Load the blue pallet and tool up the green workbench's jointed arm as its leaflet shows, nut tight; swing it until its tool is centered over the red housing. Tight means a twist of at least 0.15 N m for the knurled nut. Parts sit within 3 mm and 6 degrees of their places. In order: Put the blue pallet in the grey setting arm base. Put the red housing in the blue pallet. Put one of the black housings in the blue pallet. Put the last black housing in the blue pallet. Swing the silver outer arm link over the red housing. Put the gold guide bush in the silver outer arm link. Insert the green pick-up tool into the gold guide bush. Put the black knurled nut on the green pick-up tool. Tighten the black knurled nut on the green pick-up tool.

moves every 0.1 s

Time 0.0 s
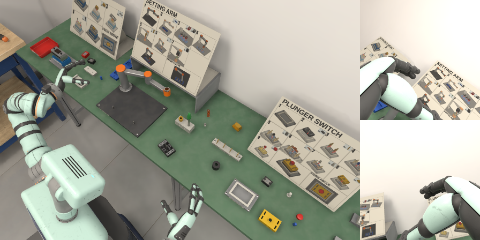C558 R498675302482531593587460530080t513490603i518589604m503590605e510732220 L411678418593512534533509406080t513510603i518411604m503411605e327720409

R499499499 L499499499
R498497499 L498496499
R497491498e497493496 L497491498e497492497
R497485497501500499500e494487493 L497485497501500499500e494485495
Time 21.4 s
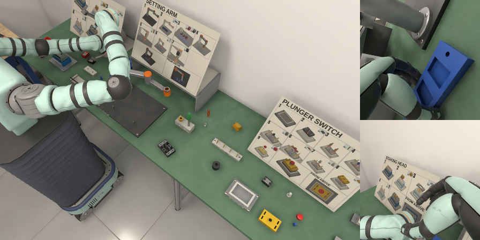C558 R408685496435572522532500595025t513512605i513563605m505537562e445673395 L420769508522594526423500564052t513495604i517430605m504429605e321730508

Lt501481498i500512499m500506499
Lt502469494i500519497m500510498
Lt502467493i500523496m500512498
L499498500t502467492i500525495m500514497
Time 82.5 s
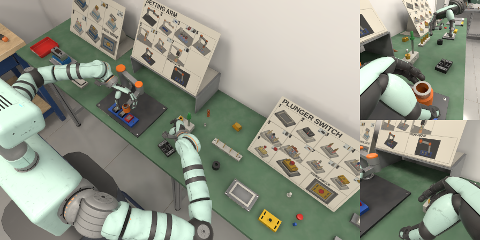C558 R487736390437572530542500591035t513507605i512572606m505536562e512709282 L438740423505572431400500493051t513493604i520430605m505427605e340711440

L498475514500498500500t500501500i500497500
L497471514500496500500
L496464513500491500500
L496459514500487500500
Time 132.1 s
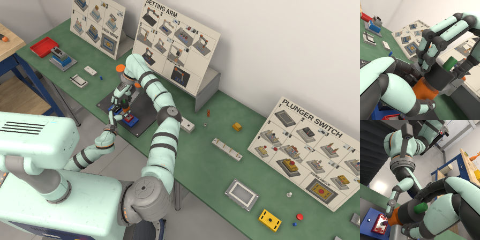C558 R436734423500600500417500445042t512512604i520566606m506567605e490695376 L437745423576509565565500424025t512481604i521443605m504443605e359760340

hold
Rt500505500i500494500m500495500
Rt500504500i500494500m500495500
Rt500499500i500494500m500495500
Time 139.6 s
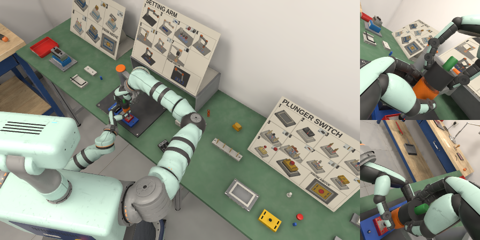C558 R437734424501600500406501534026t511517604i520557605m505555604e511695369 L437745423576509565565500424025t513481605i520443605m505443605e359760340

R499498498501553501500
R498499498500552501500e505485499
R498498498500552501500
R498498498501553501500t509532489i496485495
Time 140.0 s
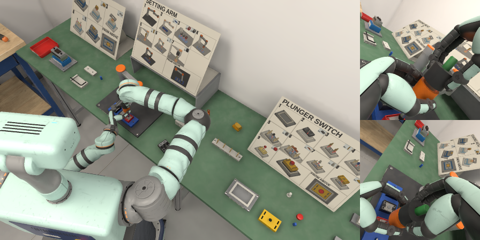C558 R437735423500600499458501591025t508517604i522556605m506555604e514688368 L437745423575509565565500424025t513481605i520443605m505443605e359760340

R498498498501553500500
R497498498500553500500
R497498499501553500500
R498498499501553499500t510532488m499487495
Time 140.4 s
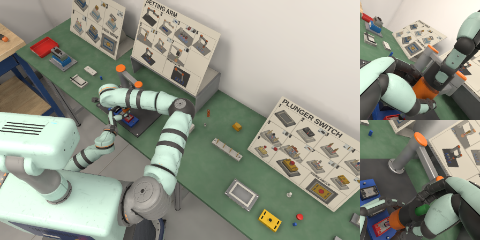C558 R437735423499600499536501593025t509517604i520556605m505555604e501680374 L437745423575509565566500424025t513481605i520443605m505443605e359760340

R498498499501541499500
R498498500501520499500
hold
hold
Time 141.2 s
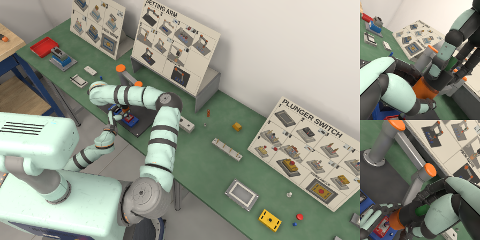C558 R437734423500600500561500580029t508515604i520558605m504556605e490675376 L437745423575509565565500424025t513481605i520443605m505443605e359760340

Rt501499500i499502500m500502500
R500498499500496500500t501499500i500502500m500502500
R500498498500478501500t502496500i500506500m500506500
R501499498500458501500t503495500i500507500m501510500
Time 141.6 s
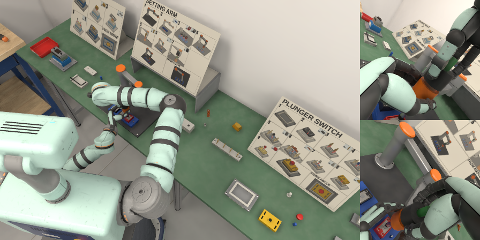C558 R436734423500600499541501591036t509513604i519562605m504561605e494677376 L437745423575509565565500424025t513481605i520443605m505443605e359760340

R502499498500449500500t503497500i500506500
R502499498501447500500t503500500m501504500
R501498498501447501500i501501500
R501498498500447501500
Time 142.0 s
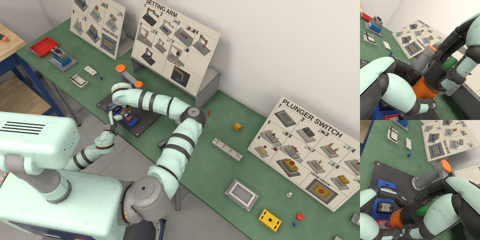C558 R436734423501600499463501593042t512511604i520566605m505567605e511687370 L437745423575509565565500424025t513481605i520443605m505443605e359760340

R500498499500447501500
R500498499500447501500
R500498499500448501500
R500498499500447501500
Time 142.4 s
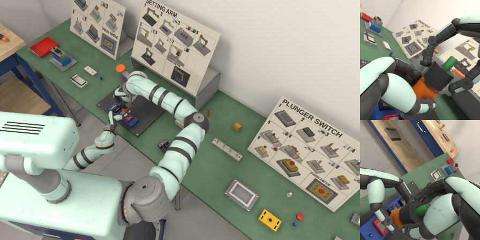C558 R437734423502600500408501538042t513512604i520566605m505567605e514693368 L437745423575509565565500424025t513481605i520443605m505443605e359760340

R500498499499447501500
R500499498499447501500
R499498497500447501500
R499498497500451500500
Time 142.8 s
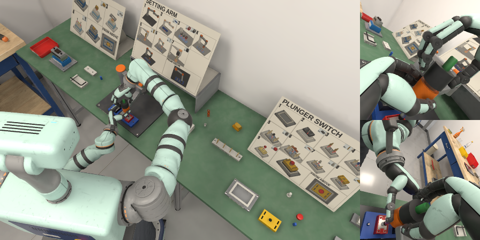C558 R437734423499600500408500461042t513512604i520566605m505567605e499696373 L437745423575509565565500424025t513481605i520443605m505443605e359760340

R499498498500470500500
R500498498500489500500
R501498498500498499500
hold
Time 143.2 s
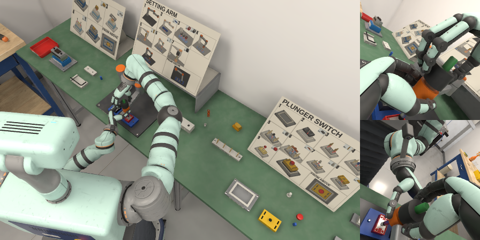C558 R436734423499600500417499445042t513512604i520566605m505567605e490694376 L437745423575509565565500424025t513481605i520443605m505443605e359760340

hold
Rt500503500i500497500m501497500
Rt500505500i500495500m501495500
Rt500505500i500495500m500495500
Rt500504500i500494500m500495500
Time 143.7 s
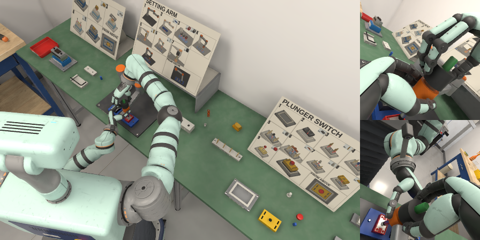C558 R436734423500600500416500445034t513515604i520562605m506563605e490694376 L437745423575509565565500424025t513481605i520443605m505443605e359760340

Rt500504500i500494500m500495500
Rt500499500i500499500m500495500
Rm500495500
Rm500495500
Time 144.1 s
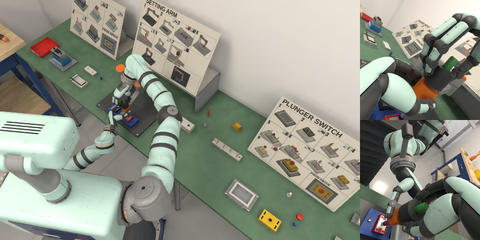C558 R436734423500600500416500445031t513515605i521560606m506557605e490694376 L437745423575509565565500424025t513481605i520443605m505443605e359760340

Rt500507499i499495499m500497499
Rt501517497i499490498m500493497
R501498498500503500500t501520495i499489497m499492496
R501498498500522500500t502521495i499488497m499491496
R501499498500542500500t502522494i498488497m499490496
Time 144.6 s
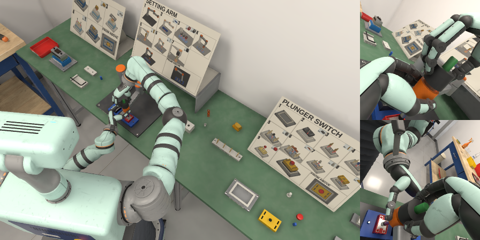C558 R436735423501600500406501466026t512517604i521558605m505555605e495695375 L437745423576509565565500424025t513481605i520443605m505444605e359760340

R501498498500551500500t503524493i498487496
R501498498501553500500t504527492i498486496m500489496
R500499498501553501500t505530490i498485496m500488495
R499498498500552502500t506531488i497484495m500487494 Lt501468488i497518494
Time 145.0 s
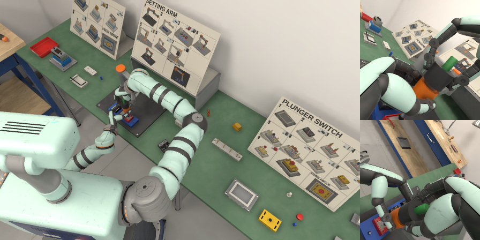C558 R437735423501600500410501543026t510517604i521557605m505555605e512694368 L437745423575509565565500424025t513481605i520443605m505443605e359760340

R499498498500552501500i497485495
R498498497500553501500t507532488
R498498497501553501500
R497498498501553500500
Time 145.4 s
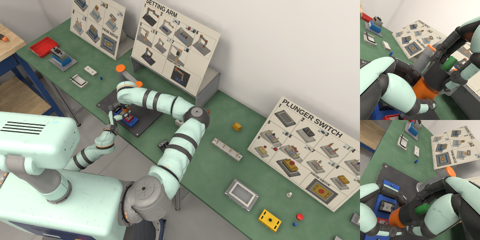C558 R437735423500600500468500595025t509518604i521557605m505555605e513685369 L437745423575509565565500424025t513481605i519443605m505443605e359760340

R497498498500553500500t509531489
R498498499500553500500
R498498499500553500500
R498498499501549499500t510532488
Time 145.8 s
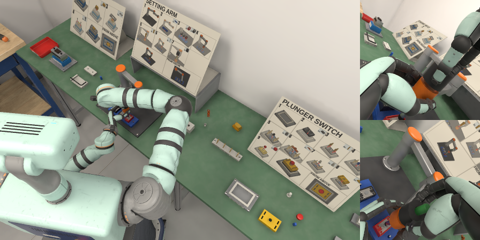C558 R437735423499600499545501589025t509518604i521557605m505555604e498677374 L437745423575509565566500425025t512481605i519443605m505443605e359760340

R498498500501530499500
R498498500500511499500
hold
hold
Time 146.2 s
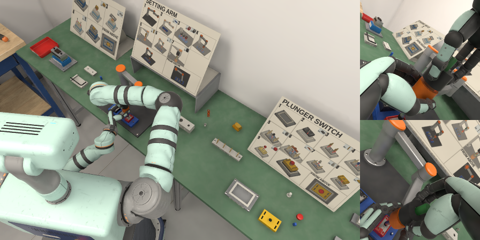C558 R437735423500600500560501580026t509518604i520557605m505555605e490674376 L437745423575509565566500424025t512480605i519443605m505443605e359760340

Rt509525493i498489497m499490497
Rt503509499i499496499m500496499
Rt500499500i500501500m500501500
Rt500499500i500501500
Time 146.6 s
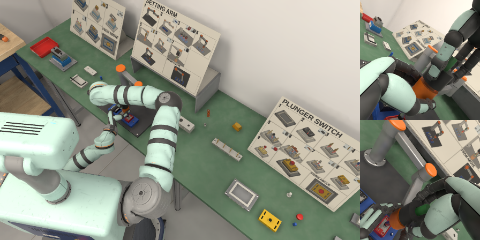C558 R437735423500600500560500580029t508516604i520558605m505557605e490674376 L437745423575509565565500424025t512480605i519443605m505443605e359760340

Rt501499500i500502500m500502500
R500498499501497500500t501499500i500502500m500502500
R500498498500478500500t502495500i500505500m500506500
R500499498500458500500t503494500i500507500m501509500
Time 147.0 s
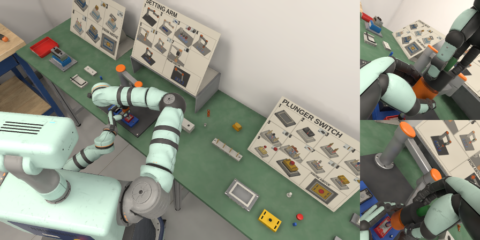C558 R436735423500600499540501591036t510513604i520562605m505561605e494675376 L437745423575509565565500424025t512481605i519443605m505443605e359760340

R501499498500449501500t503497500m501508500e545522488
R502498498500447501500t502500500m500504500
R502498498500447500500
R501498499501447501500t501502500
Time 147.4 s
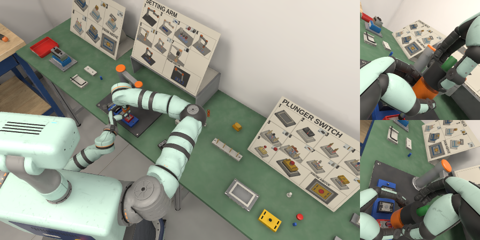C558 R436735423501600499463501593043t512511604i520566605m505567605e511684370 L437745423575509565565500424025t512481605i519443605m505443605e359760340

R500499499500447501500
R500499499500447501500
R501498499500447501500
R500498499500447501500
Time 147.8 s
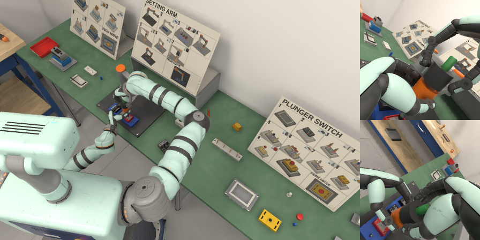C558 R437735423502600500408501538041t513512604i520566605m505567605e514691368 L437745423575509565565500424025t512481605i519443605m505443605e359760340

R499498499499447501500
R499499498499448501500
R500498497500448501500
R500498497500451500500
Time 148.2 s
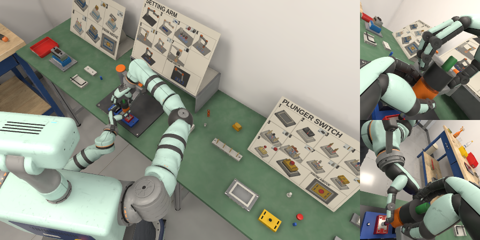C558 R437735423499600500408500461041t513512604i520566605m505567605e500695373 L437745423575509565565500424025t512481605i519443605m505443605e359760340

R499498498500469500500
hold
R501498497500498499500
hold
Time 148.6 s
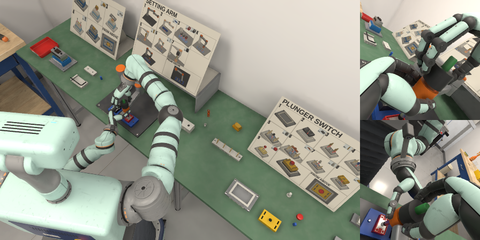C558 R436735423500600500417500445041t513512604i520566605m505567605e491693376 L437745423575509565565500424025t512481605i519443605m505443605e360760340

Lt500469488
Rt500503500i500497500m500497500
Rt500505500i500495500m500495500
Ri500495500m500495500
Rt500504500i500495500m500495500
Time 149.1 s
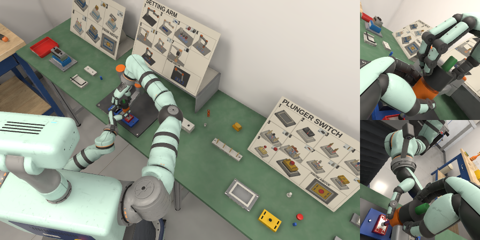C558 R436735423500600500417500445033t513516604i520562605m505562605e491693376 L437745423575509565565500424025t512481605i519443605m505443605e360760340

Rt500499500i500495500m500495500
Ri500495500m500495500
Ri499500500m500495500
Rm500495500
Rt500506499i499496499m500498499
Rt501518497i499489498m500493497
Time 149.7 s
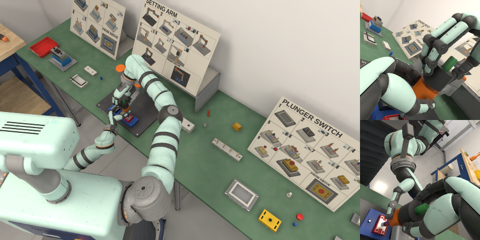C558 R436735423500600500417500445031t513515604i520560605m505557606e491693376 L437745423575509565565500424025t512481605i519443605m505443605e360760340

Rt502527493i499485496m500488495
Rt502522494i499488497m500490496
R500499499500504500500t502523494i498487496m499489496
R500499499500522500500
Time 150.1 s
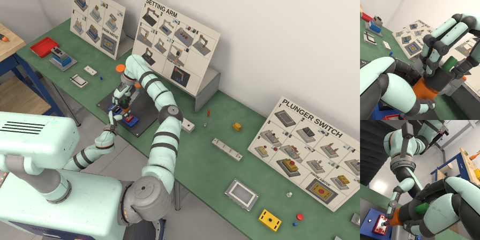C558 R436735423500600500415500447027t513517604i521558605m505556605e491693376 L437745423575509565565500424025t512481605i519443605m505443605e359760340

R500499499500542500500t502524493i498486496m499488496
R501499499500551500500t502527491i498484495m500488495
R500499500500553501500t503531489i498483495m500487494
R500499499501552501500t503532488m500486494
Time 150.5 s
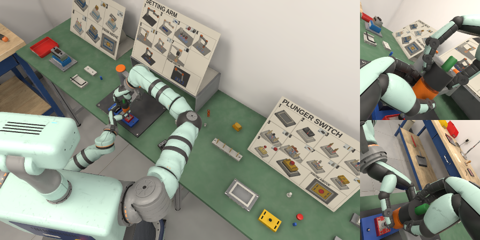C558 R436735423501600500400501505026t512517604i521557605m505555605e509694370 L437745423575509565565500424025t512481605i519443605m505443605e359760340

R500499499501552501500
R499499499500552501500
R499499499500552501500
R499499499500552500500
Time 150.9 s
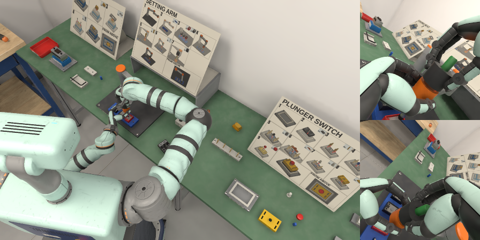C558 R437735423500600500441500581026t510517604i522556605m505555605e515685368 L437745423575509565565500424025t512481605i519443605m505443605e359760340

R498499499500553500500t507532488
R498499499500553500500
R499499499500553499500
R499499499500553499500t509533488
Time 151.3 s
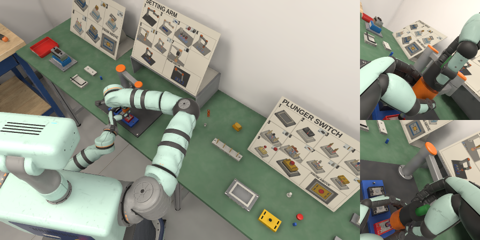C558 R437735423499600499517501598025t509517604i522555605m505555605e502677373 L437745423575509565566500425025t512481605i519443605m505443605e359760340

R499498499500549499500
R499498499500530499500
R498498500501511498500t510533488i496484494
R499498499500502499500
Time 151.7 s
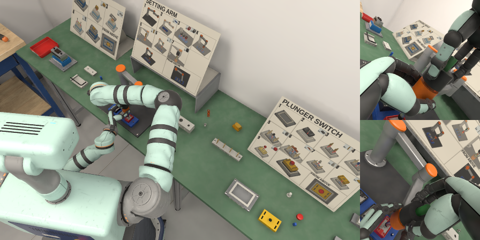C558 R437735423500600501560500580026t509517604i521556605m505556605e490672376 L437745423575509565566500424025t512480605i519443605m505443605e359760340

hold
Rt507525493i498487496m500489496
Rt502509499i500495499m500496499
Rt499500500i501500500m500501500
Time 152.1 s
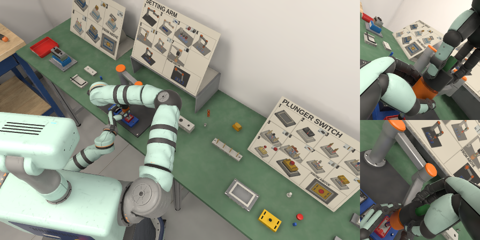C558 R437735423499600500560500580027t510516604i521556606m504556605e490672376 L437745423575509565566500425025t512480605i519443605m505443605e359760340

Rt499499500i500501500m500501500
R499499499t500499500i500502500m500502500
Rt500498500i500502500m500502500
R500498499500497500500t501496500i500506500m500505500
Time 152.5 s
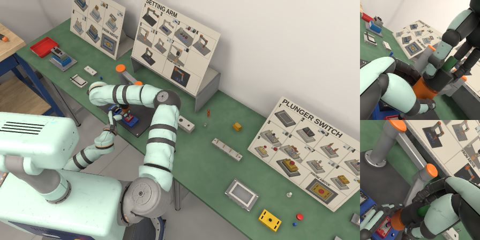C558 R436735423500600500560500580031t509514604i521558606m504559606e489672376 L437745423575509565565500424025t512480605i519443605m505443605e359760340

R501498499500478500500t502495500i499508500m501509500
R501499498500458500500t503497500m501509499e539519493
R502499498500449500500t502500500m501504500
R502498498500447500500
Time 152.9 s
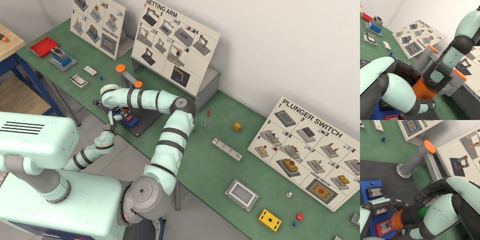C558 R436735423500600499503501600043t512511604i520566606m505567605e502678373 L437745423575509565565500424025t512481605i519443605m505443605e359760340

R502499498500446500500
R501499499501447501500t501501500
R501498499501447501500
R501498499500447501500
